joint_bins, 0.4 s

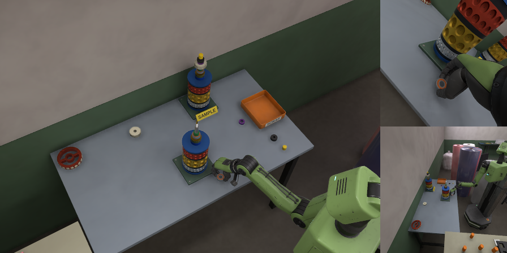R joints 11 1 95 -69 1, 552 -160 16, 1 0 -100, 100 -1 1, 29, tips 15 24 125, 24 68 126, 7 67 125, -10 40 65. Torso joints 663. Base. Camera 123 600 1590, 37 -45 -81, -76 -65 2

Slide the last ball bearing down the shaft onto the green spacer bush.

128 128 133 123 128 35 129 131 127 128 126 128 128 126 127 128 128 125 128 128 128 128
